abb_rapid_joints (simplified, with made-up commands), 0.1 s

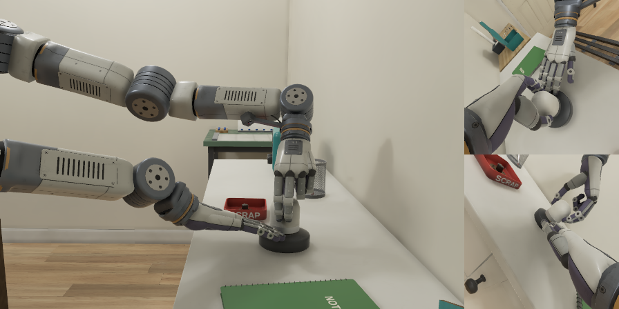R joints 63 -14 -91 45 -138 28 -156, 613 248 -12, 23 11 -97, 58 78 23, 29, tips 55 104 75, 27 143 97, 4 153 102, -18 145 97, -40 123 85. L joints 67 29 -33 25 78 -87 -89, 676 361 70, 1 1 -100, -28 96 1, 51, tips 16 -13 124, 24 -79 126, 7 -79 126, -10 -43 56, -22 -42 51. Torso joints 688. Base. Camera 938 -407 318, -43 88 -17, 90 44 0
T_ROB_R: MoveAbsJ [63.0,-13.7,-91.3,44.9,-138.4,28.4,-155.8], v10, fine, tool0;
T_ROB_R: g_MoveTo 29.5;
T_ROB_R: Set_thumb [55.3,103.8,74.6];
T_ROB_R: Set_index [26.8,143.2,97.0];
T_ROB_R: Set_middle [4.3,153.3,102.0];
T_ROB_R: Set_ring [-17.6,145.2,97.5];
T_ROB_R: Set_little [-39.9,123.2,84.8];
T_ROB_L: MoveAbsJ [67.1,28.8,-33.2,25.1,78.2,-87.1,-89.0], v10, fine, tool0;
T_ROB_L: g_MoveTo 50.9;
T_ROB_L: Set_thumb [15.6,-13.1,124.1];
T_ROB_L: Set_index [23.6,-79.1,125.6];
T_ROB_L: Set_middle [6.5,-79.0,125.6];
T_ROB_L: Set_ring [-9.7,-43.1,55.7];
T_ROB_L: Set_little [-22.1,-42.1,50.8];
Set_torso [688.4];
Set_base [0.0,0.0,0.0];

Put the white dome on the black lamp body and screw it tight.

T_ROB_R: MoveAbsJ [63.3,-16.8,-92.7,39.0,-130.6,31.0,-162.9], v300, fine, tool0;
T_ROB_R: g_MoveTo 14.8;
T_ROB_R: Set_thumb [55.4,103.7,74.6];
T_ROB_R: Set_index [27.8,130.3,109.0];
T_ROB_R: Set_middle [10.1,136.4,116.8];
T_ROB_R: Set_ring [-17.9,144.6,97.9];
T_ROB_R: Set_little [-40.0,123.2,84.8];
T_ROB_L: MoveAbsJ [68.7,27.8,-33.5,21.2,77.8,-86.7,-90.8], v200, fine, tool0;
T_ROB_L: g_MoveTo 36.3;
T_ROB_L: Set_thumb [14.6,-24.6,123.1];
T_ROB_L: Set_index [23.1,-73.1,125.1];
T_ROB_L: Set_middle [6.5,-73.0,124.6];
T_ROB_L: Set_ring [-9.8,-43.3,55.6];
T_ROB_L: Set_little [-21.8,-42.2,50.7];
Set_torso [687.6];
Set_base [0.0,-0.1,0.0];
